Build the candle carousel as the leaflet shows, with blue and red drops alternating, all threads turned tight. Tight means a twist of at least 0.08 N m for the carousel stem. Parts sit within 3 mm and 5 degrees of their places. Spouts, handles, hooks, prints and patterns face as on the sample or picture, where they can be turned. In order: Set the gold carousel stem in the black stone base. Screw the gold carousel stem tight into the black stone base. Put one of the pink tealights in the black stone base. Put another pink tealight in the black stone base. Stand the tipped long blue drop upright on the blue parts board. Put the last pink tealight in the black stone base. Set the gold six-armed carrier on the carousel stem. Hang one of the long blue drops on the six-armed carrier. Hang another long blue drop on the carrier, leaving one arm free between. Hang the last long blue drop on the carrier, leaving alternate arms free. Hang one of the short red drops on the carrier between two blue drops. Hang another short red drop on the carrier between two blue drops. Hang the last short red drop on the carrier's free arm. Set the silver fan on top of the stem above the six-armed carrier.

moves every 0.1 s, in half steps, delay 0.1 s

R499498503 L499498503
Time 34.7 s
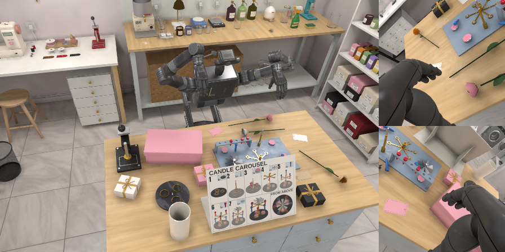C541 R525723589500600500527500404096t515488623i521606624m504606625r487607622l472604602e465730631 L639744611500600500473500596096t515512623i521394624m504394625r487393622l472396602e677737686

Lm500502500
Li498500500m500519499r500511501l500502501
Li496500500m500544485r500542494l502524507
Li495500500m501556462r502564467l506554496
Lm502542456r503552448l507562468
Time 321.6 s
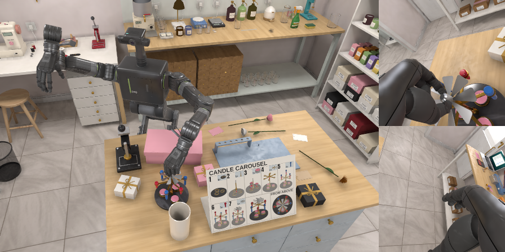C541 R348678527500600500479500402096t515488623i521606624m504606625r487607622l472604602e321686596 L486746451497600496563505578001t516464624i515439625m507455563r490457556l478458551e524720542

L499496503500510500500
hold
hold
hold
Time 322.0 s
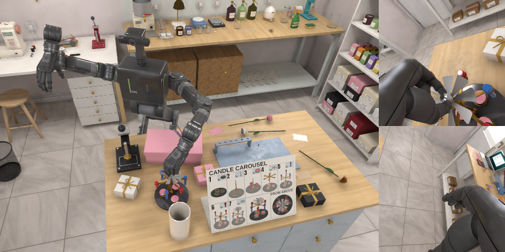C541 R348678527500600500479500402096t515488623i521606624m504606625r487607622l472604602e321686596 L486746451496600496568505573001t516464624i515439625m507455563r490457556l478458551e523720541

hold
L499500503
hold
L501500502
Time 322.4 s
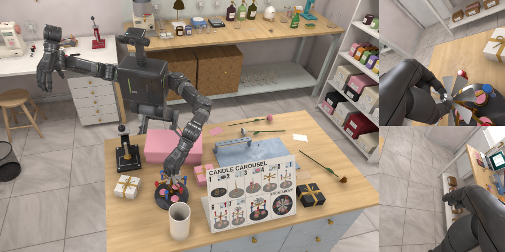C541 R348678527500600500479500402096t515488623i521606624m504606625r487607622l472604602e321686596 L486747451496600496568505574001t516464624i515439625m507455563r490457556l478458551e523720541

L501500502
L499500503500496500500
L497500504500492500500
L499498503499486498500
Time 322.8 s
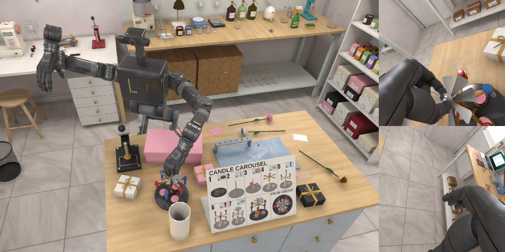C541 R348678527500600500479500402096t515488623i521606624m504606625r487607622l472604602e321686596 L486747451496600496566505575001t516464624i515439625m507455563r490457556l478458551e523721541

L499498503499480498500e512494505
L501498502500478500500
L502500504500480500500
L499500503500484500500
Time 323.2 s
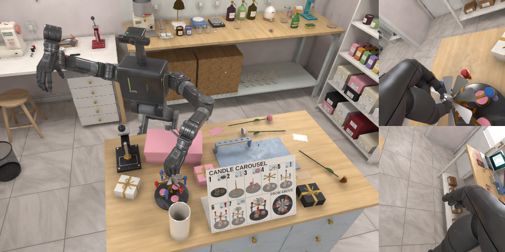C541 R348678527500600500479500402096t515488623i521606624m504606625r487607622l472604602e321685596 L486747451497600496555505583001t516464624i515439625m507455563r490457556l478458551e525720542

L499498503500488500500
hold
L501498502500498500500
hold
